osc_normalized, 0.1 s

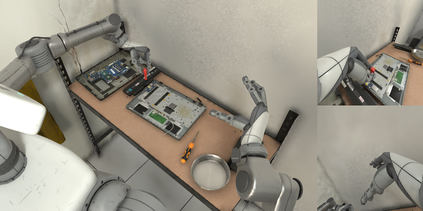R 470 -319 396, 59 80 -10, 76 -51 40, 104, tips 9 -10 133, 25 112 135, 7 113 135, -11 113 131. L 736 85 131, -47 -40 -79, -63 78 -2, 1, tips 16 -38 134, 18 -63 137, 7 -47 69, -11 -36 71. Camera -41 -362 951, 57 29 -77, 40 -92 -5

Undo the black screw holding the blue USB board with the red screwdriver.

[0.000, 0.000, 0.000, 0.000, 0.000, 0.000, -1.00, 0.000, 0.000, 0.000, 0.000, 0.000, 0.000, 0.000, 0.000, 0.000, 0.000, 0.000, 0.000, -0.001, 0.010, -0.007, -0.009, -0.004, 0.000, 1.00, 0.000, 0.000, 0.000, 0.000, 0.000, 0.000, 0.000, 0.000, 0.000, 0.000, 0.000, 0.000]
